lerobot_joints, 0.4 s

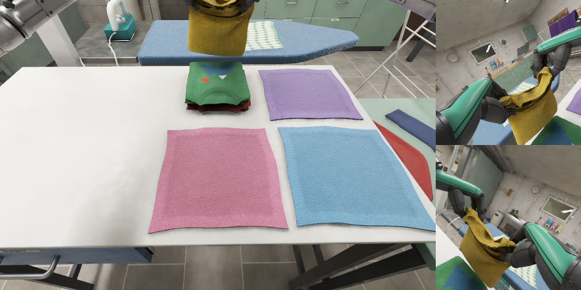R joints 104 29 -89 61 91 -27 12, 761 -64 1116, 40 38 -83, 79 32 53, 4, tips 15 33 126, 22 51 126, 7 53 127, -13 48 122, -28 49 110. L joints 95 26 -71 60 79 -33 10, 763 55 1118, 40 -39 -83, -78 32 -53, 3, tips 15 -34 125, 21 -54 127, 1 -51 126, -12 -47 122, -28 -49 109. Torso joints 236. Base. Head 0 42. Camera 140 0 1284, 65 0 -76, 0 -100 0
{"right_j1.pos": 103.8, "right_j2.pos": 28.7, "right_j3.pos": -88.7, "right_j4.pos": 61.2, "right_j5.pos": 91.2, "right_j6.pos": -26.7, "right_j7.pos": 12.4, "right_grip.pos": 4, "right_thumb_x.pos": 14.9, "right_thumb_y.pos": 33.1, "right_thumb_z.pos": 126.0, "right_index_x.pos": 21.8, "right_index_y.pos": 50.9, "right_index_z.pos": 125.9, "right_middle_x.pos": 7.1, "right_middle_y.pos": 52.9, "right_middle_z.pos": 126.7, "right_ring_x.pos": -13.2, "right_ring_y.pos": 48.3, "right_ring_z.pos": 122.1, "right_little_x.pos": -28.0, "right_little_y.pos": 49.0, "right_little_z.pos": 109.5, "left_j1.pos": 94.8, "left_j2.pos": 25.8, "left_j3.pos": -71.4, "left_j4.pos": 59.8, "left_j5.pos": 79.2, "left_j6.pos": -33.4, "left_j7.pos": 10.4, "left_grip.pos": 4, "left_thumb_x.pos": 14.7, "left_thumb_y.pos": -34.1, "left_thumb_z.pos": 125.3, "left_index_x.pos": 20.8, "left_index_y.pos": -54.0, "left_index_z.pos": 126.7, "left_middle_x.pos": 1.2, "left_middle_y.pos": -51.1, "left_middle_z.pos": 126.1, "left_ring_x.pos": -12.2, "left_ring_y.pos": -46.7, "left_ring_z.pos": 122.0, "left_little_x.pos": -27.7, "left_little_y.pos": -48.9, "left_little_z.pos": 109.3, "t1.pos": 236.4, "forward.pos": 0.0, "left.pos": 0.0, "turn_left.pos": 0.0, "pan.pos": -0.1, "tilt.pos": 42.0}

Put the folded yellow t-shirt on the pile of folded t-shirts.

{"right_j1.pos": 101.3, "right_j2.pos": 29.1, "right_j3.pos": -89.6, "right_j4.pos": 61.9, "right_j5.pos": 89.1, "right_j6.pos": -22.9, "right_j7.pos": 13.1, "right_grip.pos": 0, "right_thumb_x.pos": 20.2, "right_thumb_y.pos": 79.9, "right_thumb_z.pos": 101.7, "right_index_x.pos": 18.1, "right_index_y.pos": 27.3, "right_index_z.pos": 114.3, "right_middle_x.pos": 5.2, "right_middle_y.pos": 38.5, "right_middle_z.pos": 119.5, "right_ring_x.pos": -12.7, "right_ring_y.pos": 46.4, "right_ring_z.pos": 121.2, "right_little_x.pos": -27.8, "right_little_y.pos": 49.8, "right_little_z.pos": 109.5, "left_j1.pos": 93.4, "left_j2.pos": 26.2, "left_j3.pos": -74.0, "left_j4.pos": 59.7, "left_j5.pos": 79.9, "left_j6.pos": -29.6, "left_j7.pos": 10.0, "left_grip.pos": 0, "left_thumb_x.pos": 20.4, "left_thumb_y.pos": -76.6, "left_thumb_z.pos": 102.9, "left_index_x.pos": 18.8, "left_index_y.pos": -26.9, "left_index_z.pos": 113.9, "left_middle_x.pos": 5.1, "left_middle_y.pos": -38.8, "left_middle_z.pos": 119.5, "left_ring_x.pos": -12.2, "left_ring_y.pos": -46.6, "left_ring_z.pos": 122.0, "left_little_x.pos": -27.9, "left_little_y.pos": -49.1, "left_little_z.pos": 109.2, "t1.pos": 235.8, "forward.pos": 0.1, "left.pos": -0.1, "turn_left.pos": 0.0, "pan.pos": -0.1, "tilt.pos": 42.0}
